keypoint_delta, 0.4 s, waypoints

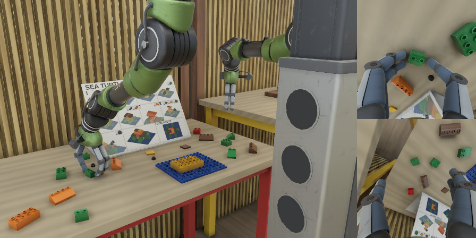R 218 276 1228, 0 100 0, -24 0 -97, 126, tips 0 -75 146, 12 74 147, -12 74 147. L -289 418 888, 0 100 0, -90 0 43, 44, tips 0 31 145, 12 -30 147, -12 -30 146. Base. Camera 438, 0 27 96, 100 1 0

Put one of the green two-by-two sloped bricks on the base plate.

R500500500500500500500500500t500500500i500500500m500500500 L499500500512500496490500506t500492500i500511500m500500500 B500500500
